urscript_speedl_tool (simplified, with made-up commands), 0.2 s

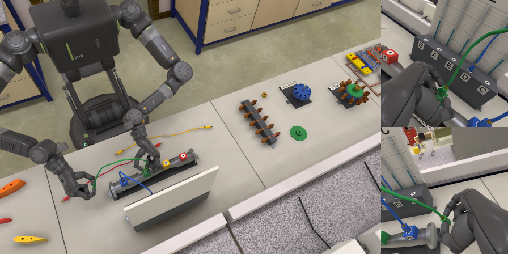R -275 1012 329, 77 64 8, 11 -1 -99, 2, tips 14 34 106, 19 58 108, 6 45 62, -10 43 55, -22 42 50. L -106 1035 400, -21 50 -84, -97 0 24, 13, tips 17 -28 106, 17 -67 108, 6 -43 74, -10 -40 65, -22 -39 58. Base. Camera 1120, 6 86 51, 100 -7 0

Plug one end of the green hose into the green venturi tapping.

right: speedl(in_tool([0.000, 0.000, 0.000, 0.00, 0.00, 0.00]), a=5)
right: rq_move(255)
right: set_thumb([0.000, 0.000, 0.000])
right: set_index([0.000, 0.000, 0.000])
right: set_middle([0.000, 0.000, 0.000])
right: set_ring([0.000, 0.000, 0.000])
right: set_little([0.000, 0.000, 0.000])
left: speedl(in_tool([0.006, 0.003, -0.009, 0.00, 0.00, 0.00]), a=5)
left: rq_move(221)
left: set_thumb([0.000, 0.000, 0.000])
left: set_index([0.000, 0.000, 0.000])
left: set_middle([0.000, 0.000, 0.000])
left: set_ring([0.000, 0.001, 0.005])
left: set_little([0.004, 0.001, 0.005])
set_base([0.000, 0.000, 0.00])
